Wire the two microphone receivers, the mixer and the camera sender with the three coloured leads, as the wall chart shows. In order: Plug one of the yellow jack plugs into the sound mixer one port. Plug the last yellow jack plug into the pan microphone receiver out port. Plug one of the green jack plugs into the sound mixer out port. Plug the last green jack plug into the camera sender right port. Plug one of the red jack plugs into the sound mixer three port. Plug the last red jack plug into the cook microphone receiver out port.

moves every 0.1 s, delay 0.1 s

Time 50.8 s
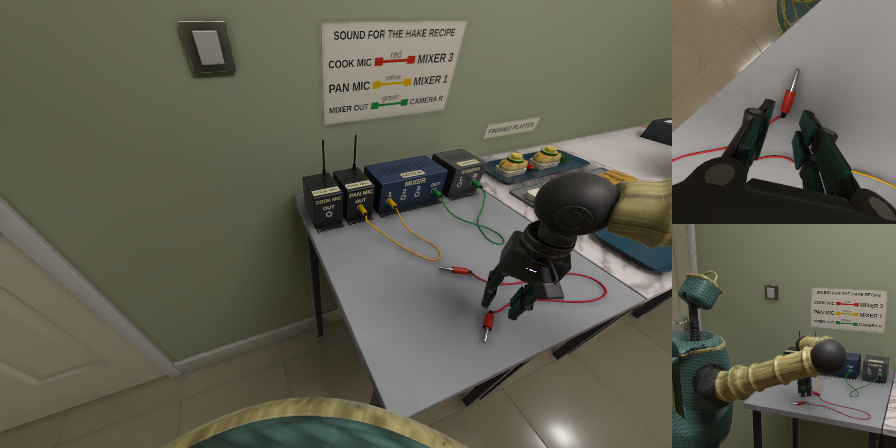C541 R585605319500600500416500555035e672521240

hold
R499501500
R498509499
R498518499
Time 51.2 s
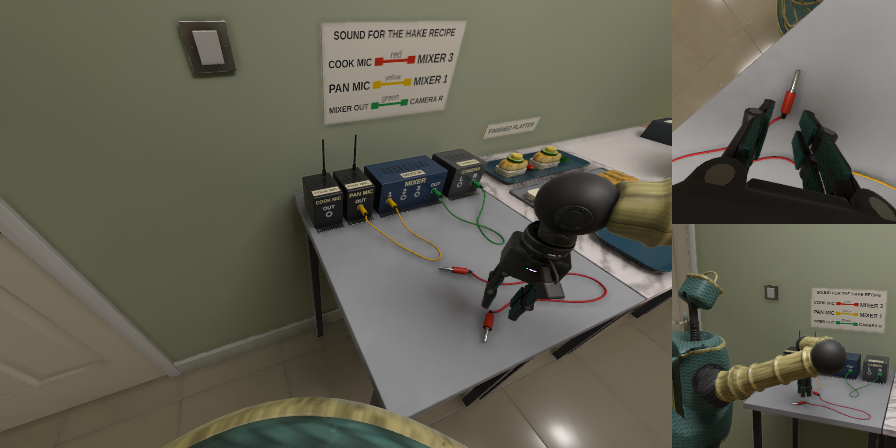C541 R585606319500600499417501555035e672521241

R499522500
R500521500
R500517500
R499513499e502508505
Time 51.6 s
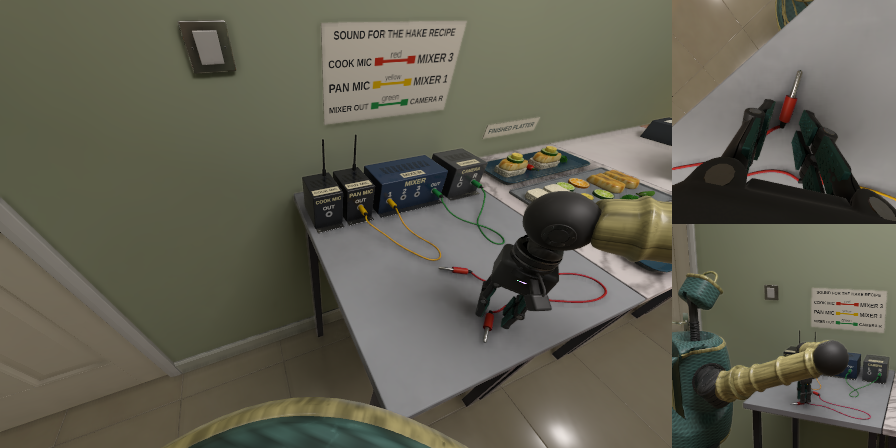C541 R585615318500600499417501555035e672524244

R499507500
hold
hold
R499499500501500500465
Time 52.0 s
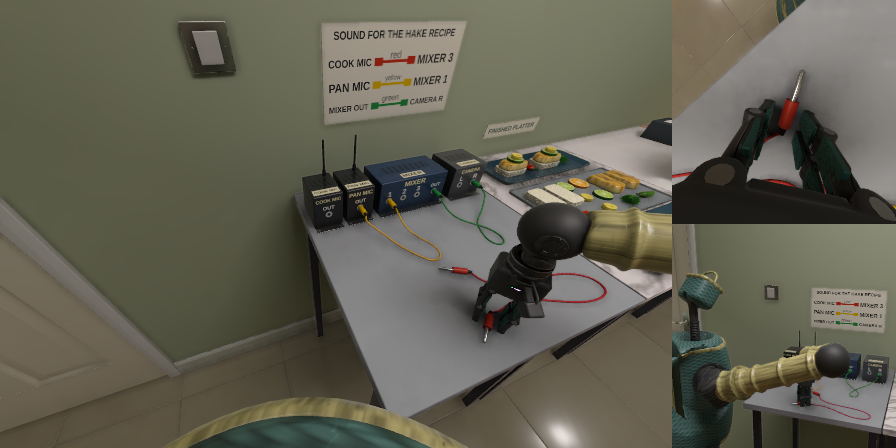C541 R585618318500600499417501555035e672525244

hold
R500500500500500500500
hold
hold
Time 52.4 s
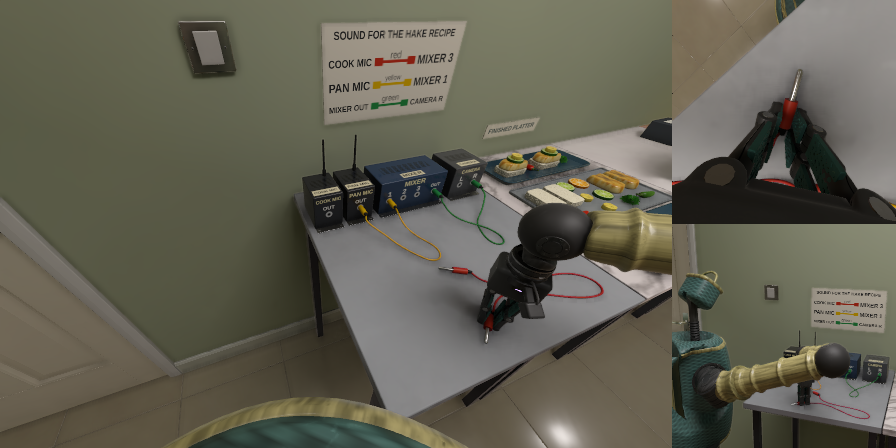C541 R585618318500600500417500555015e672525244

hold
R499489502
R499477506500503500500
R498467515500514500500
